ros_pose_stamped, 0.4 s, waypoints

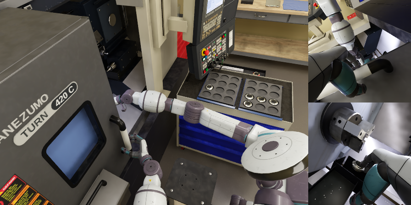R 1197 -193 934, 46 22 -86, 83 24 50, 87, tips 21 4 153, 30 113 155, 6 111 155. L 849 34 1033, 99 3 -14, -3 100 0, 38, tips 22 -29 154, 30 -87 155, 6 -87 155. Camera 379 517 2013, 33 -61 -72, -91 -40 -8
right_pose: {position: {x: 1.1968, y: -0.1930, z: 0.9340}, orientation: {x: 0.570, y: 0.778, z: 0.233, w: 0.124}}
right_gripper: {position: 0.0874}
right_thumb: {thumb_x: 0.0212, thumb_y: 0.0044, thumb_z: 0.1531}
right_index: {index_x: 0.0300, index_y: 0.1132, index_z: 0.1548}
right_middle: {middle_x: 0.0060, middle_y: 0.1114, middle_z: 0.1545}
left_pose: {position: {x: 0.8493, y: 0.0345, z: 1.0333}, orientation: {x: -0.013, y: 0.755, z: 0.011, w: 0.656}}
left_gripper: {position: 0.0385}
left_thumb: {thumb_x: 0.0215, thumb_y: -0.0286, thumb_z: 0.1535}
left_index: {index_x: 0.0297, index_y: -0.0874, index_z: 0.1547}
left_middle: {middle_x: 0.0062, middle_y: -0.0875, middle_z: 0.1545}

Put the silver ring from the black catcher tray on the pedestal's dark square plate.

right_pose: {position: {x: 1.1656, y: -0.1978, z: 0.9730}, orientation: {x: 0.564, y: 0.784, z: 0.229, w: 0.120}}
right_gripper: {position: 0.0873}
right_thumb: {thumb_x: 0.0214, thumb_y: 0.0039, thumb_z: 0.1529}
right_index: {index_x: 0.0281, index_y: 0.1102, index_z: 0.1538}
right_middle: {middle_x: 0.0072, middle_y: 0.1135, middle_z: 0.1545}
left_pose: {position: {x: 0.8486, y: 0.0351, z: 1.0338}, orientation: {x: -0.013, y: 0.755, z: 0.011, w: 0.656}}
left_gripper: {position: 0.0364}
left_thumb: {thumb_x: 0.0215, thumb_y: -0.0287, thumb_z: 0.1535}
left_index: {index_x: 0.0296, index_y: -0.0839, index_z: 0.1540}
